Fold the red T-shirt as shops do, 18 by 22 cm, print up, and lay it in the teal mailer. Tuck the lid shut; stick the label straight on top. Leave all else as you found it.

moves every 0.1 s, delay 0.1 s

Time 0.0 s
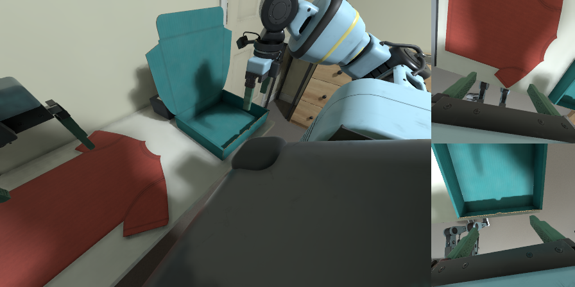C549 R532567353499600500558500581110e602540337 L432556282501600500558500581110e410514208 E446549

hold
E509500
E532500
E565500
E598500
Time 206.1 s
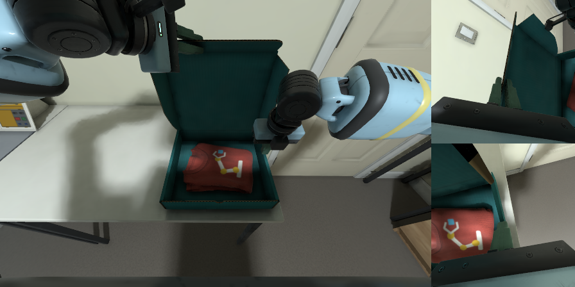C549 R538592320500598518600500500000e610536282 L492527340557535574500590457009e390532280 E500549

L500501502503500500500
L499502502505500500500e497501498
L499503501509499500500
L499503501513499500500
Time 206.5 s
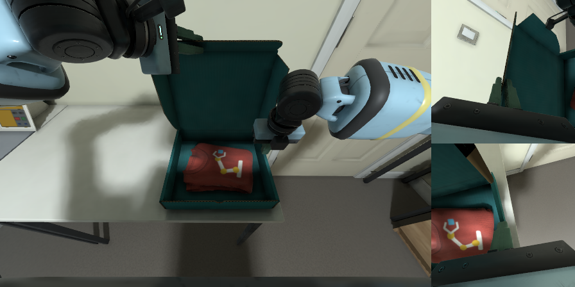C549 R538591320500598518600500500000e610535282 L492526340557531576500592462009e389531280 E500549

L499503501515500501500
L499503501517500501500
L499503501518500500500
L499503500518500500500
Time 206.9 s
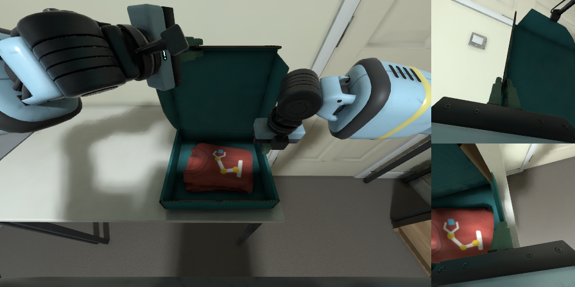C549 R538591320499598518600500500000e610535282 L492528340557514581500599484009e388537279 E500549

L499503500518500500500
L499502500518500500500
L499502501518500500500
L499502501518500500500
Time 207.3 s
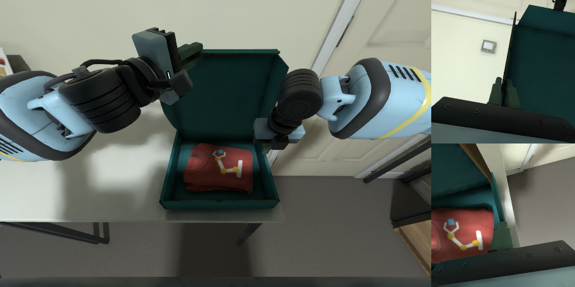C549 R538591320499598518600501500000e610535282 L492529339557493582500600509009e387548279 E500549

L499502500518499500500
L499501500518499500500
L499501501517500500500e503524495
L500501501516500500500
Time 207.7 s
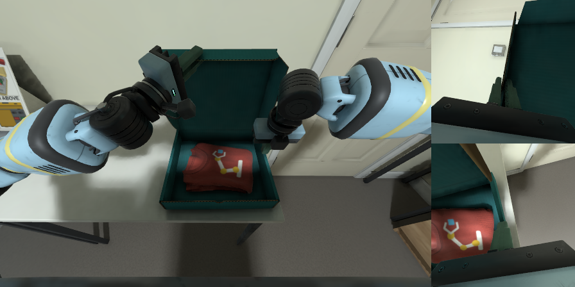C549 R538591320499598518600501500000e610535282 L492530339557473578500594534009e388560277 E500549

L500500500512500500500
L499500500507499500500
L500499500504499500500
hold
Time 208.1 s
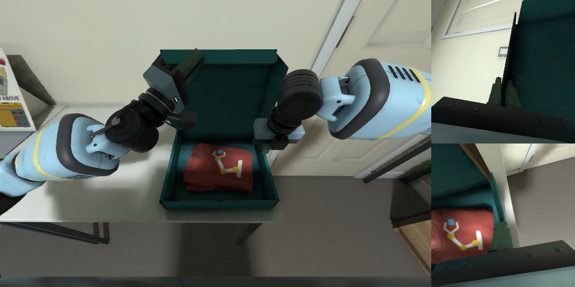C549 R538591320499598518600501500000e610536282 L492531339557463573499589546010e389567275 E500549

hold
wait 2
L499498501500500500500
L499498501499500500500
L500497500499500499500
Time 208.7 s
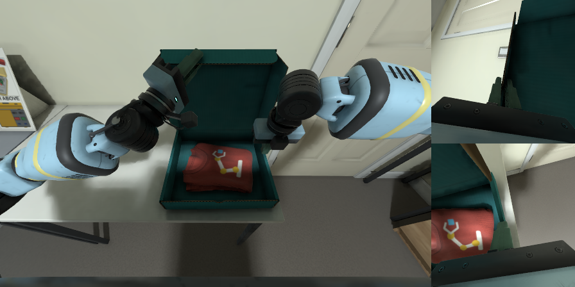C549 R538591320499598518600501500000e610536282 L492531340557464574499589545009e389567276 E500549

L500497499498500499500
L500497499497500500508
L499497500495500500500
L499497500494500499500
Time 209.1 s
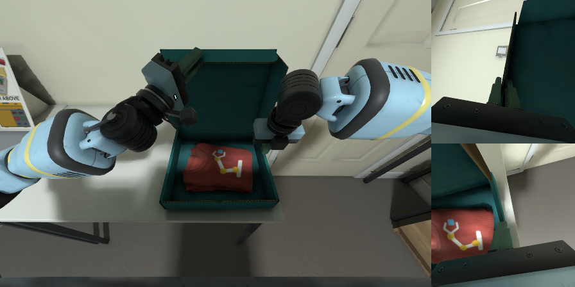C549 R538591320499598518600501500000e610536282 L492531339557468576499592540010e389565276 E500549

L500497499493500499506
L500496499493500500507
L500496500492500500500
L500496500490500499510
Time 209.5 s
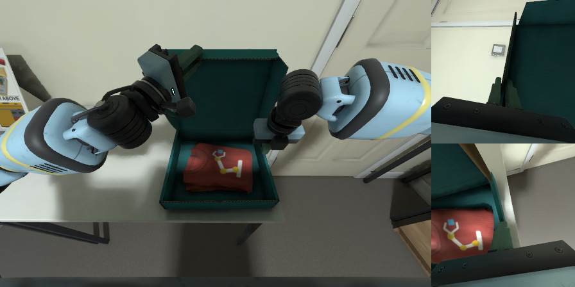C549 R538591320499598518600501500000e610536282 L492530339557477579500596528010e388559277 E500549

L500496500488500499495e498478503
L501499501486500500491
L500500502484500500500
L499494501485500500507
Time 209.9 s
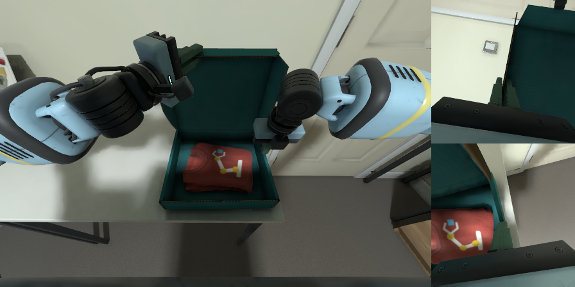C549 R538591320499598518600501500000e610535282 L492529339556494582500600507005e387550278 E500549

L499494500486500499500
L499494500486500499513
L500496500485500500500
L500498500485500500504
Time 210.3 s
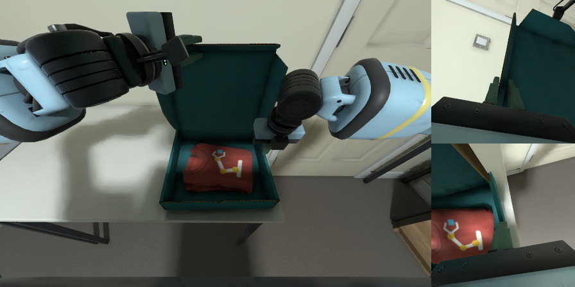C549 R538591320499598518600501500000e610536282 L492527340556513582501599484018e388540279 E500549

R502501500 L499498499485501500500e500480498
R502498500500500499510 L498498498485501500505
R502494500500500499506 L497497497486500500500
R501490500500499500505 L497497496487500500503
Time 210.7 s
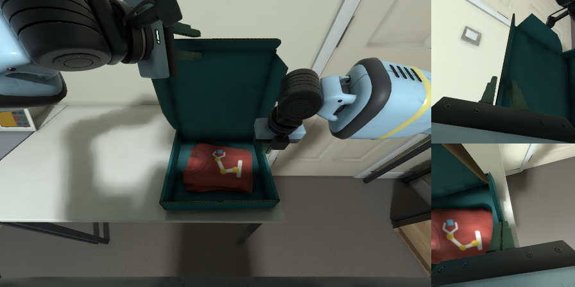C549 R539591320500598517600500500008e610535282 L491526339557531576501593462027e388532279 E500549

R501489500501498501500 L496495493
R502489501501496502504 L494494491498500500500
R503489501502491503500 L493494488
R504489501502487504504 L492495486500500500505
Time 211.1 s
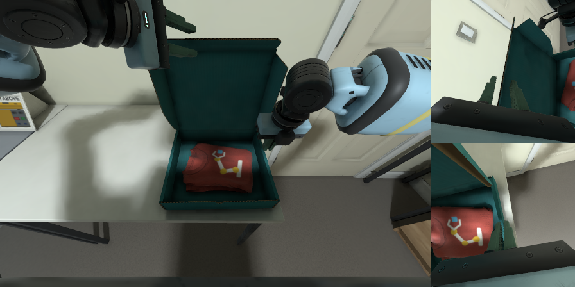C549 R539586320497598519600502505005e612534281 L489524336557537574501589454030e387528277 E500549

R506489501503486504500 L490495488
R507489501503486504500 L488495491499500500500
R508489501502486505500 L487497494494502500500
R508489501502486505500 L487499496491504501500e491494490
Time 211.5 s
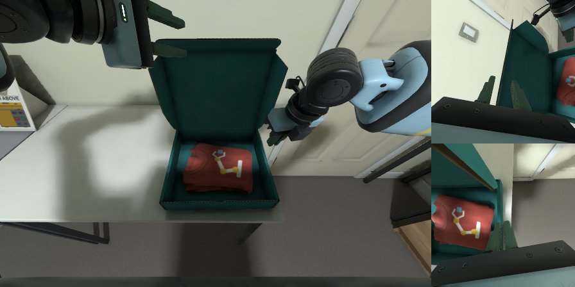C549 R542581320487597521596507527008e618534276 L484522331557538573501588453035e383528274 E500549

R506493501 L491499498494503501500
R502498500501497501505
hold
hold
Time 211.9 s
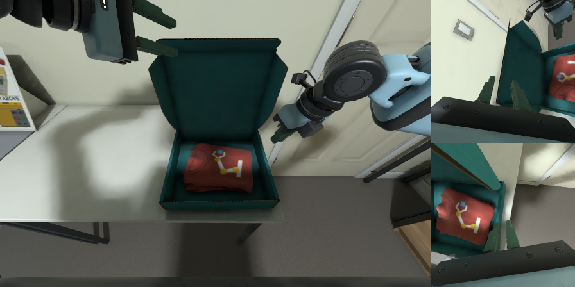C549 R544579321481596521592510537013e622535273 L481521330559544568498585447035e381526271 E500549

R500500500500501500497
hold
hold
R503494500501494501500 L492501500494503500500
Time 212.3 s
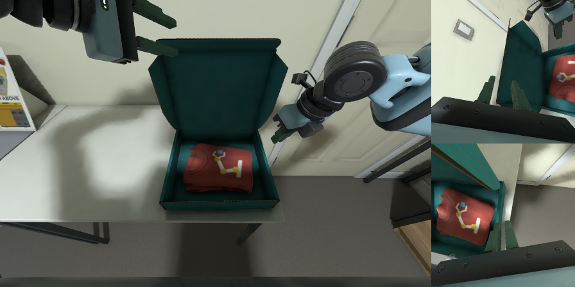C549 R544579321481596521593510536010e622535273 L481521330559544568498585447035e381526271 E500549

R507488501502488503505e509496490 L483501499488505501500
R508486501502486505500 L478499498487506501500
R507487501502485505506 L478499497489506501500
R506488501502484505500 L478501499489505501500
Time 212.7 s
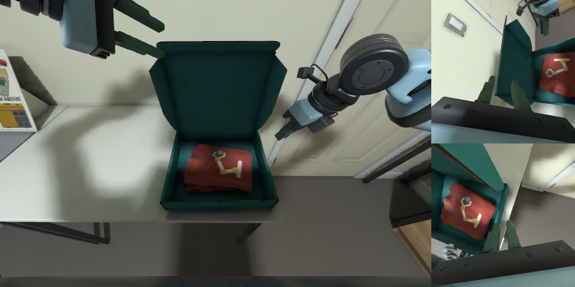C549 R547575321473594520585513552017e625535270 L474522330563554556493575435035e378527269 E500549

R506487502503483505503 L479500500488505501500
R506487504504483506500 L481501500488506501500
R506486506503483506500 L483501500489506501500
R505486507503483505500 L486502501489505501500
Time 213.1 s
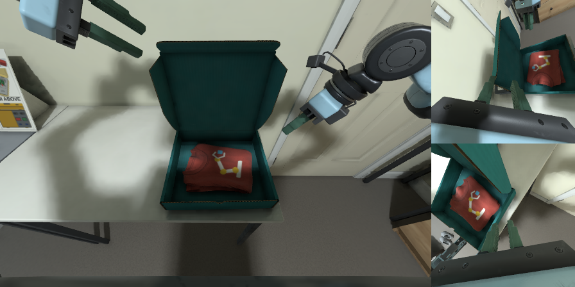C549 R549569323461590516567516572020e628537266 L465522330566563541487563424035e376528267 E500549

R505486508503482505505 L488504503488505501500
R505486508503482506500 L489508504488506501500
R504486509504482506500 L489510506488506501500
R503486510504483506500 L489513508488505501500
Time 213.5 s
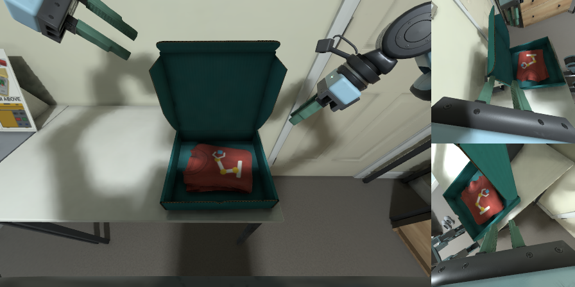C549 R552563326450586508544517588025e628538266 L460525331568570523479549415035e378528270 E500549

R502487510503483506504 L490514509488505501500
R501487510503483505500e491497510 L491515509488505501500
R500487509503482505500e494496505 L493515508488505502500e513500512
R499486509503483505500e487498513 L494515508488505502500e515498512
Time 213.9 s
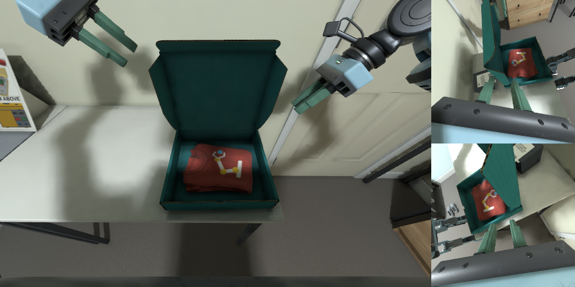C549 R552556330442581498518515597029e625537270 L456530334568573505472532410035e383529274 E500549

R497487509503484505503 L496512507489505501500
R496488509503484505500 L498513507490505501500
R496489510503485505500 L500512507492504501500
R495489510503486505500 L502510507493503501500
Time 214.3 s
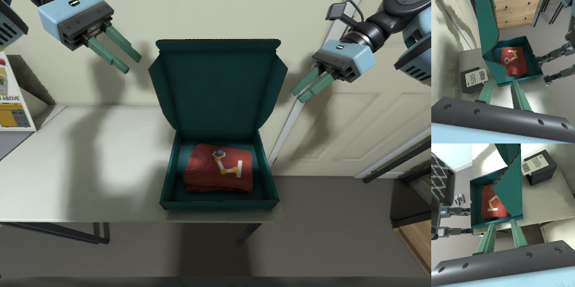C549 R551550334438577487493511599032e619537276 L454536338567574488464517408035e390529279 E500549

R495490509503486504500 L503510506493503501500
R495491509503487504500 L503510505494503500500
R495492508502489504500 L504509504495502500500
R495493507502491503500 L504507504496502501500
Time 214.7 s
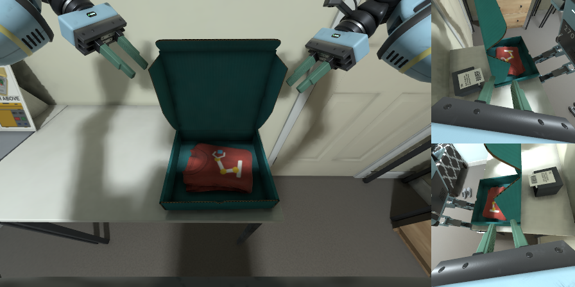C549 R549546338436573477472506596032e609535283 L455540340566572478460508409035e397530284 E500549

R495494507502492502503 L504505503496502501500
R496495506501493502500 L504505503496502500500
R496496505501494502500 L504505503497501500500
R497497504501495502500 L503504502498501500500
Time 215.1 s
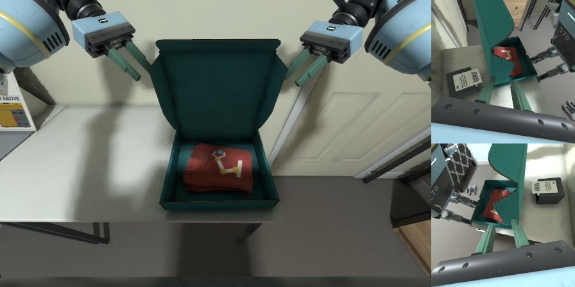C549 R547544341437572471461503592035e601533287 L457543342565571471458502409035e402530287 E500549

R497497502501496501500 L502503501498501500500
R498498502501497500500 L502502501
hold
hold
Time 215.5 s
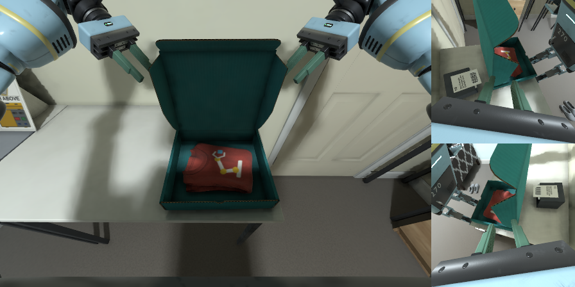C549 R546543342437571468456501590035e597532289 L458544342564570469457500410035e405531288 E500549

R500500500
hold
R500500500500500501500
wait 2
R499500501 L501500500
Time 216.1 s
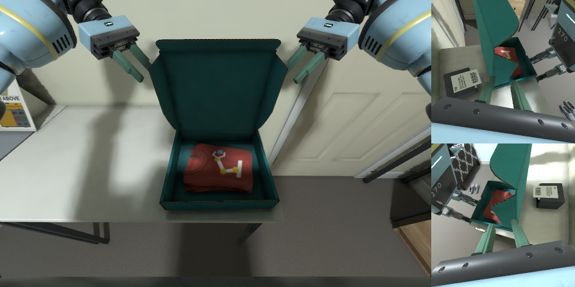C549 R546543342437571468456500590035e597532289 L458544342564570469457500410035e405531288 E500549

R498500501
R497500501 L503500501
R496500502 L505500501500500501503
R495500502 L506500501
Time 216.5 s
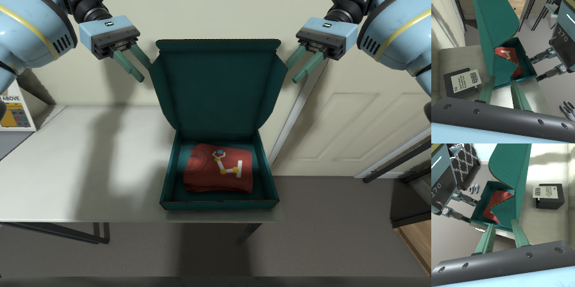C549 R546543342437571468456500590035e596532289 L459544342564570469457500410035e405531288 E500549

R494500502500500500503 L507501501
R492500503 L508501501499500500500
R491500503 L509500501
R491500503499500500500 L510500501
